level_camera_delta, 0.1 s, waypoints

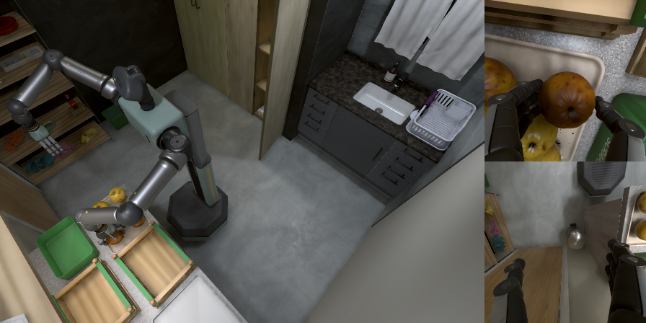R -1071 1215 865, 0 100 0, 71 0 -70, 126, tips 0 -75 145, 23 74 147, 0 74 147, -23 74 147. L -700 1453 416, 1 100 2, -63 3 -77, 83, tips 0 53 145, 23 -42 147, 0 -48 146, -23 -43 147. Base. Camera 2427, 0 85 53, 100 0 0

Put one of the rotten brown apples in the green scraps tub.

R500500500 L500430500499501500486t500487500i500508500m500507500r500507500
